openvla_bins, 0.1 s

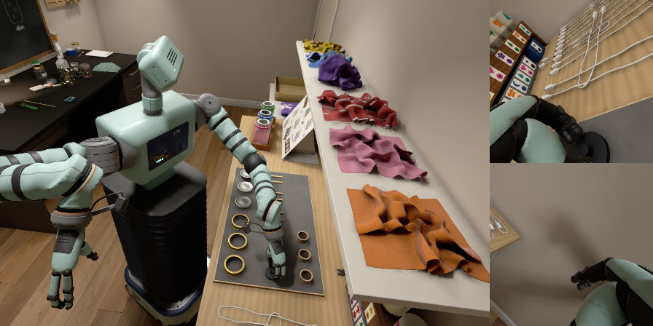R -322 228 540, -7 79 61, -10 60 -79, 81, tips 13 -10 103, 18 89 104, 3 90 105. L 93 347 895, -7 79 61, -42 -58 70, 25, tips 12 -21 105, 20 -58 105, 6 -58 106. Base. Camera 852, 7 -79 -61

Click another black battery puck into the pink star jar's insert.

128 128 128 128 128 128 255 128 128 128 128 128 128 128 128 128 128 129 129 128 128 128 82 128 128 128 128 128 128 128 128 128 128 128 128
